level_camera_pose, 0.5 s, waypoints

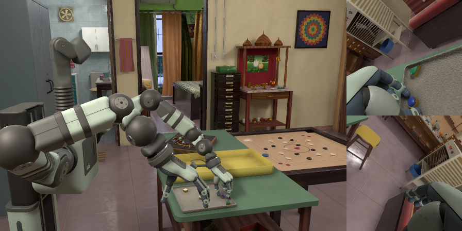R 22 361 654, 0 100 1, 100 0 -4, 81, tips 13 -10 103, 18 89 104, 3 90 105, -11 90 102. L 191 577 1079, 0 100 -2, -79 1 62, 13, tips 13 -21 104, 13 -57 106, 6 -37 62, -8 -34 55. Base. Camera 595, 0 23 97, 100 1 0
R506590414500600501600500496081t500500500i500500500m500500500r500500500 L548644520500600498421501562013t500500500i500500500m500500500r500500500 B500500500

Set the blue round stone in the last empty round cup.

L548644520500600498421501562002t499493500i501508500
